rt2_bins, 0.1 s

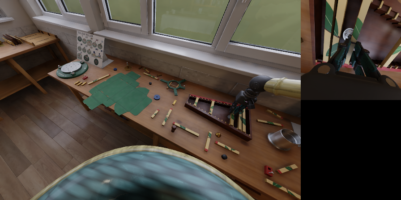R 684 -422 793, -1 0 -100, 25 97 0, 16. Base. Head 15 49. Camera 125 19 1392, 63 17 -76, 26 -97 0

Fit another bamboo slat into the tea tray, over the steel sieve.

0 128 128 128 127 128 128 196 128 128 128 128 128
